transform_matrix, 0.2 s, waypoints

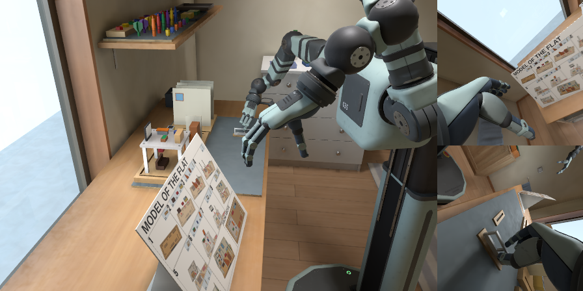R 334 -523 807, 36 5 -93, 25 96 14, 7, tips 12 25 105, 13 53 106, 5 37 62, -8 34 55. L 434 356 1160, 0 0 -100, -100 0 0, 81, tips 13 10 103, 18 -89 104, 3 -89 105, -11 -90 102. Base. Camera 582 888 1458, -8 -89 -46, -99 10 -1
right matrix: -0.899 0.247 0.362 0.334 0.282 0.958 0.047 -0.523 -0.336 0.144 -0.931 0.807; gripper: 0.007; thumb: 0.012 0.025 0.105; index: 0.013 0.053 0.106; middle: 0.005 0.037 0.062; ring: -0.008 0.034 0.055
left matrix: 0.000 -1.000 -0.002 0.434 -1.000 0.000 0.001 0.356 -0.001 0.002 -1.000 1.160; gripper: 0.081; thumb: 0.013 0.010 0.103; index: 0.018 -0.089 0.104; middle: 0.003 -0.089 0.105; ring: -0.011 -0.090 0.102
base: 0.000 0.000 0.000

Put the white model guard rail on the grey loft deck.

right matrix: -0.895 0.262 0.361 0.335 0.296 0.955 0.039 -0.523 -0.335 0.141 -0.932 0.804; gripper: 0.000; thumb: 0.013 0.031 0.105; index: 0.014 0.047 0.106
left matrix: 0.000 -1.000 -0.001 0.434 -1.000 0.000 0.000 0.356 0.000 0.001 -1.000 1.160
